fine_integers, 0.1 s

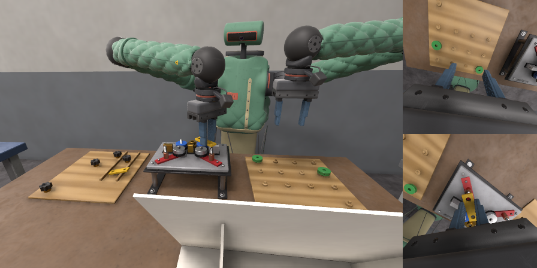R 795 -61 144, 0 0 -100, 84 -55 0, 21. L 707 172 189, 0 0 -100, 14 -99 0, 60. Camera 1300 44 376, -90 -22 -38, -23 97 -1
79462,-6089,14394,27617,14945,-71,2120,70695,17227,18932,-31317,-2213,-4,5971

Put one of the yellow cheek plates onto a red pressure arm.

79474,-5983,14150,27615,14940,-75,11,70697,17226,18929,-31324,-2207,2,5971
